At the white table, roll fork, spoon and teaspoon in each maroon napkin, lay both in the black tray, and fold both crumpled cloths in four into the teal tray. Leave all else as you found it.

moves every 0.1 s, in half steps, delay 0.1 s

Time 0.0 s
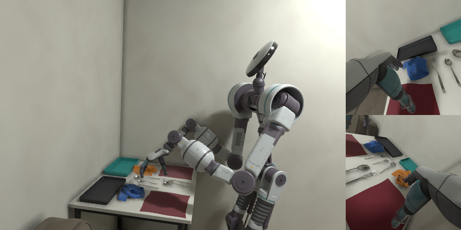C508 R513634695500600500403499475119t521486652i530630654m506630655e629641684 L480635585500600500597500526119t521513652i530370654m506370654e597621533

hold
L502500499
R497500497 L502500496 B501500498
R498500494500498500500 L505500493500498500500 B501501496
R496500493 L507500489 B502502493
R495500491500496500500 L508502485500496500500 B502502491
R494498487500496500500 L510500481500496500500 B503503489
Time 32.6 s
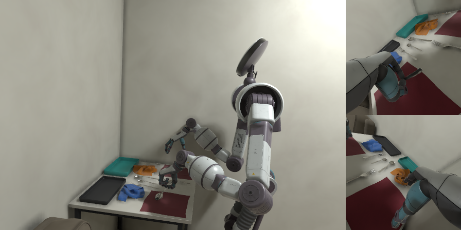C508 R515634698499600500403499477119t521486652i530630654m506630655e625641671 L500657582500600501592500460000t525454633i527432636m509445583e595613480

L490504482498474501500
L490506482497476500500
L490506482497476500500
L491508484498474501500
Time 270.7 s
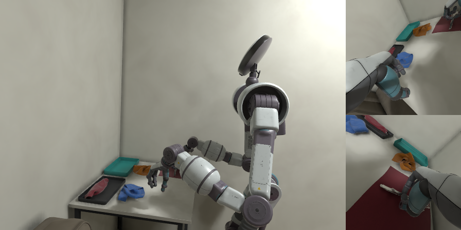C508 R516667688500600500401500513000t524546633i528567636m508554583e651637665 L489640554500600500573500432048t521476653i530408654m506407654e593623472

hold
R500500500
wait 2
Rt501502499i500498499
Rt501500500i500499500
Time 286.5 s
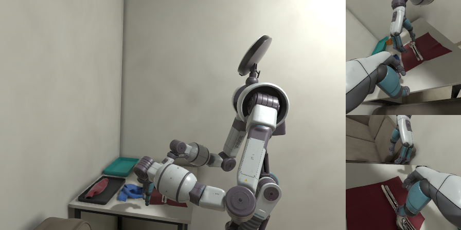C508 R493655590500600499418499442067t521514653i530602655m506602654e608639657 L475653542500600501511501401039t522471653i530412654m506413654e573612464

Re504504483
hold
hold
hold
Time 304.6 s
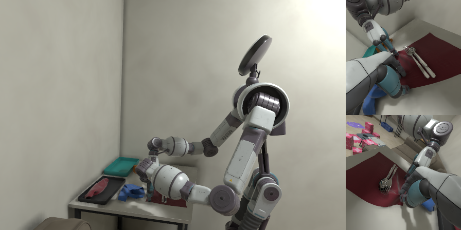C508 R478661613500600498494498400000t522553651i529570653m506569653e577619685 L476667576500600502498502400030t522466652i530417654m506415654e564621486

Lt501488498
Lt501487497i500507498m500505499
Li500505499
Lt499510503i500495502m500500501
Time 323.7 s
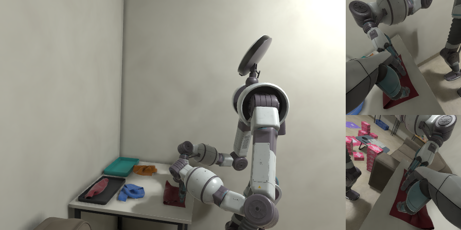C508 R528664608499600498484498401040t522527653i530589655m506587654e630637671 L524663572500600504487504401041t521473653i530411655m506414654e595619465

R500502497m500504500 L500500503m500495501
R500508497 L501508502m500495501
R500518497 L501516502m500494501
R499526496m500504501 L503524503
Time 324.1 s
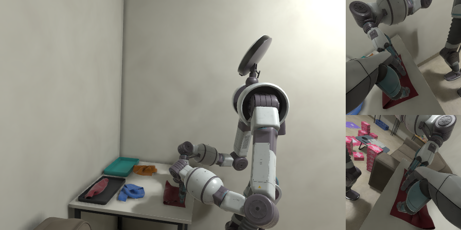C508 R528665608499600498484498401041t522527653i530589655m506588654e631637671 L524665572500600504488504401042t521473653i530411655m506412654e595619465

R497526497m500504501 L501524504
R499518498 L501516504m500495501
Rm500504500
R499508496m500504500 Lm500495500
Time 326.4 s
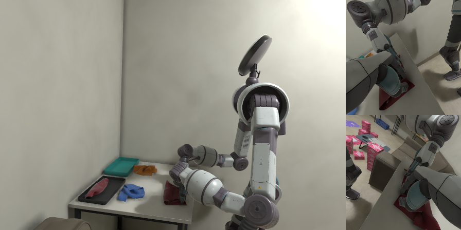C508 R528669607499600498484498401014t522543651i530577653m506578654e631637671 L524668573500600504487504401017t522458651i530422654m506420654e595620466

R498508501t499498501m500499500 Lt500498500i500504499
R497508500t500500501i500499500 Lt500495499i500504499m500503499
Rt500501500m500499500 L498508501i500504499
Ri500499500m500499500 Lt500497500i500502500
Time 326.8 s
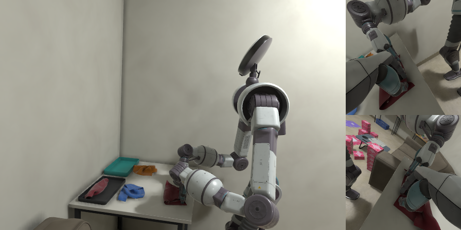C508 R528668606499600499484498401013t522543652i530576654m506578654e630637671 L524668573500600503487503401012t522456651i530426653m506421653e595620466

Rt499500500 Lt500499500
Rt499498501 Lt500501501i500499501m500500501
Ri500501500 Lt500502501
Rt499497501 Lt500503502i500498501
Lt500504501
Rt499496501i500501501m500501500
Ri500501501 Lt499504501
hold
Rt500499500i500499500m500499500
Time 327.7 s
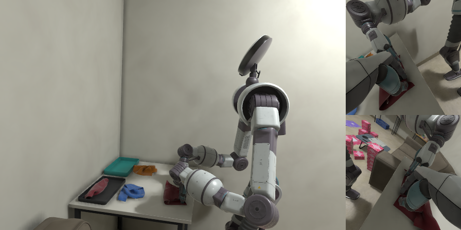C508 R528668606500600498484498401013t522543652i530576654m506578654e630637670 L524668573500600504487504401011t522455651i530426654m506422654e595620467

Rt500503499i500497499m500498499 Lt499505502i500498501
Rt500505499i500496499m500497499 Lm500500501
Li500499501
Rt501509497i500494498m500497499 Lm500499500
Rt501509497i500494498m500497499 Lt499500500i500503499m500501499
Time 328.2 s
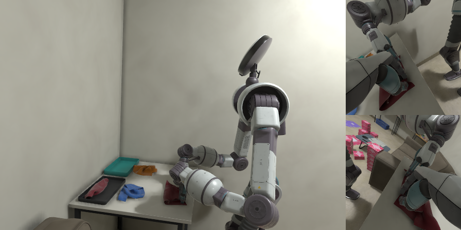C508 R528669607500600498484498401005t522548650i530572653m506575653e630637671 L524668573500600504487504401012t522456652i530425655m506423654e595620467

Rt501507498 Lt500496499i500505498m500502499
Rm500498500
Rt500504499 L497508500t500494498i500506498m500503499
Rt500505499i500496499m500498500 Lt501489497i500507498m500504499
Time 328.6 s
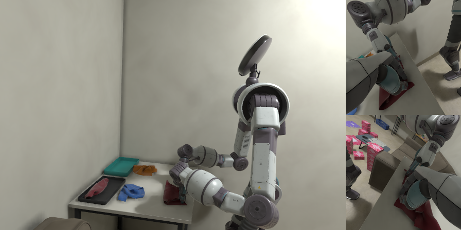C508 R528669606500600498484498401000t523551649i530570652m506572652e630638670 L524668573500600503487503401006t522453651i530430653m506424654e595620466

R497504503 L498506501t501489497i500507498
Rt500505499i499495499m500498500
Rt500506499i499494499m500497500 Lt500492497i500506498m500503499
Rt500506498
Ri500494498m500496499 Lm500504499
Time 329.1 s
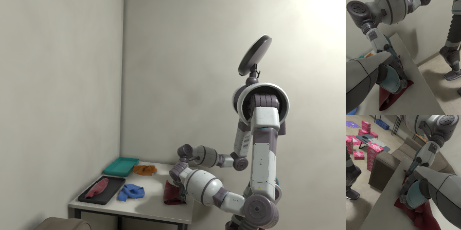C508 R528669606499600498484498401000t522552650i529570653m506571653e630638670 L524668573500600504487504401000t522448650i530432653m506426653e595620467

Rt501508498i500493498m500496499 L496504498
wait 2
R497506503t501508497i500492498m500495499 Li499507498
Rt501509497
Ri500491497
R498506504m500495498 Lt502492498
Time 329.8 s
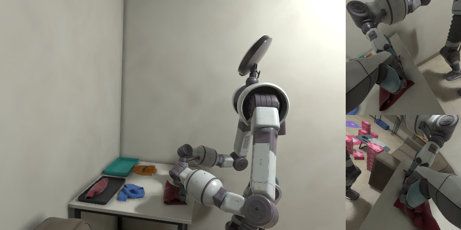C508 R527669606499600498484498401000t523552651i530569654m506570654e630638670 L524668574500600504487504401000t521448650i530432653m506427653e595620467

Rt500510496
hold
Ri499491497 Li500507497m500504499
Lt502492497i500508497
R498502504 L499500498m500505499
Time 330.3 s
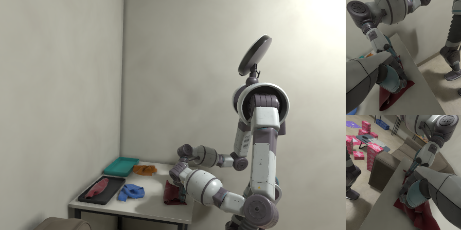C508 R527668606499600498484498401000t522552651i530569654m506570654e630638670 L524668574500600504487504401000t521447650i530432653m506427653e595620467

R498496504 L497494497
R495492504 L496488498
R495488504 L496486498t502491497
R495482504 L497482497
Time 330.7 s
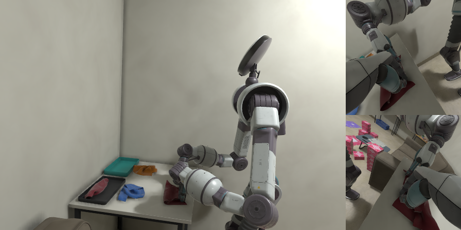C508 R527667606499600498484498401000t522552651i529569654m506570654e629637671 L524666574500600504487504401000t521447650i530433653m505428654e594620466

R497478505e492500497 L496478495
R495474507 L493474495i499508497
R495474507 L493476495m501505498e493498501
R495482507 L493482495i499509497
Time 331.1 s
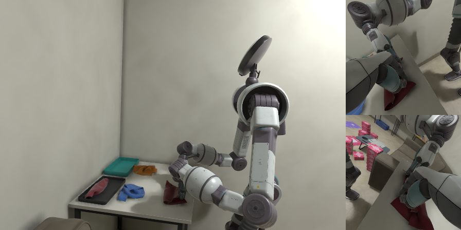C508 R526662607499600498484498401000t522552651i529569654m505570654e627637671 L523662573500600504487504401000t521447650i530432653m505427654e593619466

hold
hold
Lm500506497
Lt502490497
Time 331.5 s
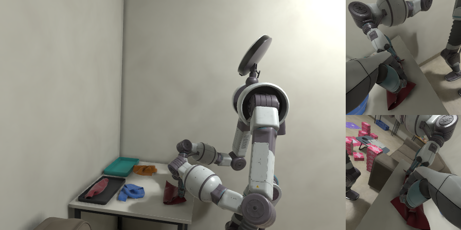C508 R526661607499600498484498401000t522552651i529569654m505570654e627637671 L522660573500600504487504401000t521447651i530433653m506427655e593619466

R495494504 L495496497
R491486505 L490490498
R487478506 L485482497m500507497
R482474507 L480480496i500509497
R478474508 L476480497
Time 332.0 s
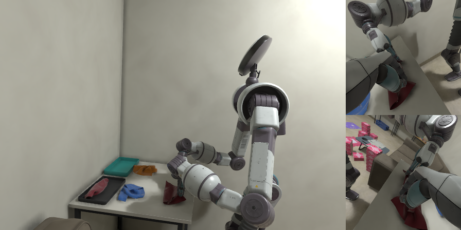C508 R524658608499600498484498401000t522552651i529569654m505571654e623637671 L520657573500600504487504401000t520446651i530433654m506426655e590619466

R475478511 L475484498
R472482511 L472486501t503490496i499510496
R471484509 L470488499m501505498
R468486509t502509497m500499500e466498494 L469488500t503492497i499508497
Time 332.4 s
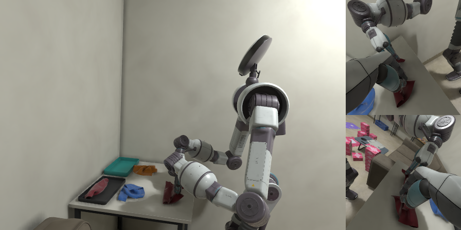C508 R519653609499600498484498401000t521553650i529569654m506566652e617636672 L515654573500600504487504401000t520444650i530435653m506432652e585619467

R468488509 L469490503
R465490509 L470496505t502507503i500498501m500498502
R465494509i500490497 L469498503t502504503i500502501m499501502
R465500506 L471502503
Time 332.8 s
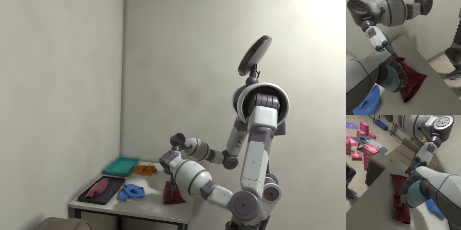C508 R512651611500600498484498401000t521554650i529569654m506565652e610636671 L509652573500600504487504401000t519447651i530433654m506431653e580619470

R465504506t502509497m500499500 L469506503m500504500
R465508506t502510497 L470510505t502497499i500503499m500501500
R470508505m500498500 L474510504t502496499i500504499m500501500e489508518
R484506503i499490496 L486506502
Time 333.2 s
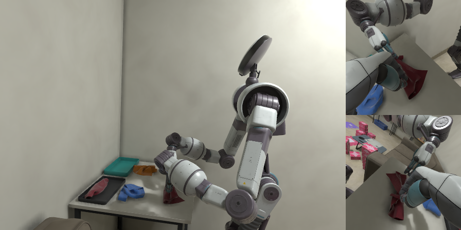C508 R505652612500600498484498401000t521554651i530568654m506565652e604635671 L502654574500600504487504401000t520449653i530435655m506434654e576619473

Rt502511496
Ri499489496m501498499
Ri500489496 Li500503499
hold
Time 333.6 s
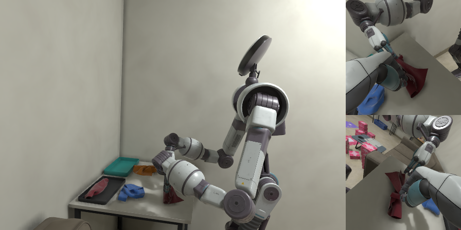C508 R504652612500600498484498401000t521554651i529568654m506564653e604635671 L501654574500600504487504401000t520449653i530435655m506434654e576620473

Rm500498499
Lt502490497i499508497m500503499
Lt503483494i499512495m501505498
Lt503482494i499513495
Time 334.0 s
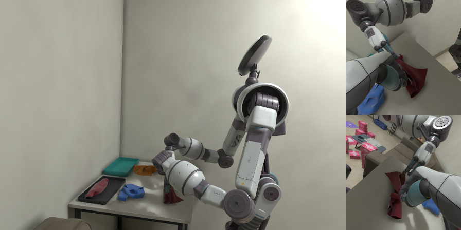C508 R504652613499600498484498401000t521554651i530568654m506564653e604635671 L501654574500600504487504401000t520448653i530436655m506436654e576620473

Lt503483494m501504498
hold
Lm500504498
hold
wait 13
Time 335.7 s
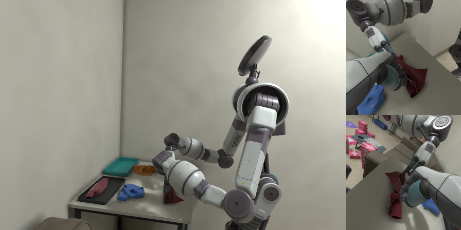C508 R504652613499600498484498401000t521554651i530568654m506564653e604635671 L501654574500600504487504401000t520447653i530435655m506436654e576620473

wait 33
L493504501
L484510503
L481512503
L481512503
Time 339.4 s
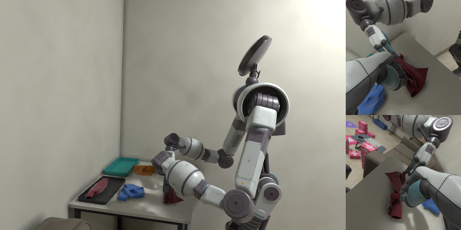C508 R504652613499600498484498401000t521554651i530568654m506564653e604635671 L499656574500600504487504401000t520447653i530435655m506436654e575620475

L481512503
L481510503
L487506500t503489496i500508496m500501499
Lt502500499i500500498m500496500
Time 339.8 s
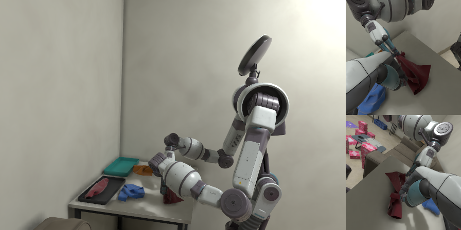C508 R504652613499600498484498401000t521554651i530568654m506564653e604635671 L495658575500600504487504401000t520447653i530435655m506436654e572620476

Lt502508501i500491501m500493501
Lt501509501i500494500
Lt501507501i500496500m500496501
hold
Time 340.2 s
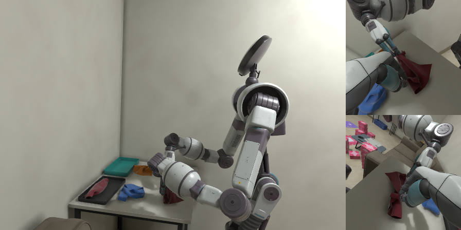C508 R504652612499600498484498401000t521554651i530568654m506564653e604635671 L495658575500600504487504401004t521453653i530429655m506430654e573620476

L500502500
Lt500501500i500499500m500499500
Lt500504500i500497500m500496500
hold
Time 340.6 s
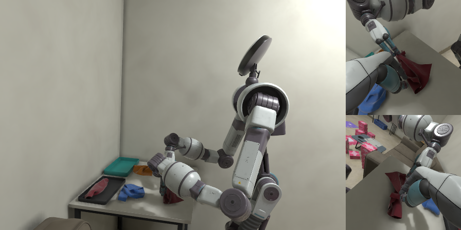C508 R504652613500600498484498401000t521554651i530568654m506564653e604635671 L495658575500600504487504401006t521455653i530429654m506429655e573620476

hold
hold
Lt500503500i500497500m500497500
hold
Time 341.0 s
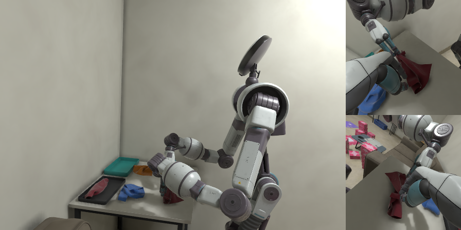C508 R504652613499600498484498401000t521554651i530568654m506564653e604635671 L495658575500600504487504401013t521459653i530426654m506425655e573620476

hold
hold
Lt501503500i500496500m500497500
hold
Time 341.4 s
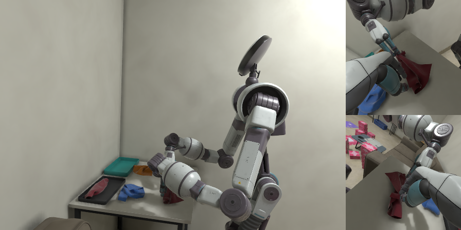C508 R504652613499600498484498401000t521554651i530568654m506564653e604635671 L495658575500600504487504401021t521462653i530422654m506421655e573620476

Li500497500
Lt500501500
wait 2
L503482497
L507468496i500501500
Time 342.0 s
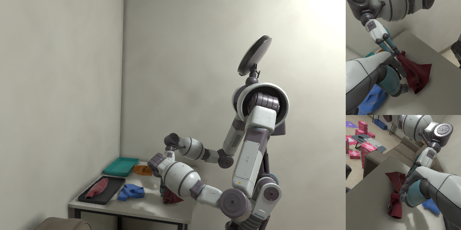C508 R504652613500600498484498401000t521554651i530568654m506564653e604635671 L495658575500600504487504401024t521464653i530420654m506420655e573620476

L516464494500498500500
L526474494499496498500t500498500m500502500
L540484495499492498500m500501500
L551494498497486500500t500494498i500503499m500502499
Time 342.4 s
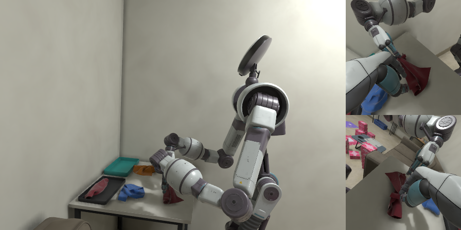C508 R504652613500600498484498401000t521554651i530568654m506564653e604635671 L499651574500600503489503401022t521463653i530421654m506421655e575619472

L557500499497484500500t500498500i500502500m500503500e555508482
L557500502498486501500t500498500i500501500m500501500e556508486
L555508506500490500500t500494499i500503499m500502499
L552518511499492498500t500500501i500501500m500502500
